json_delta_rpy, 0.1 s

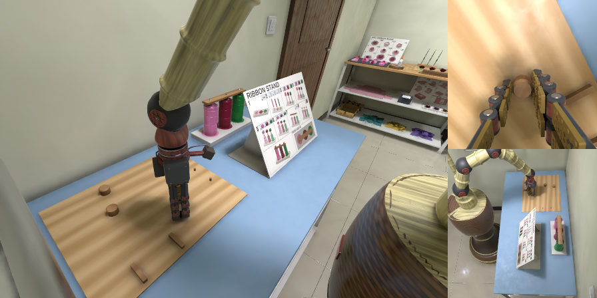R 586 151 811, 0 0 -100, -81 59 0, 28. Base. Camera 288 416 1262, 44 -70 -55, -83 -56 5

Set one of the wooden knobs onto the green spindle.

{"arm": {"position": {"x": 1.8, "y": -7.5, "z": 17.4}, "rotation": {"roll": -0.1, "pitch": 0.1, "yaw": 0.5}, "grip": 0.14}}
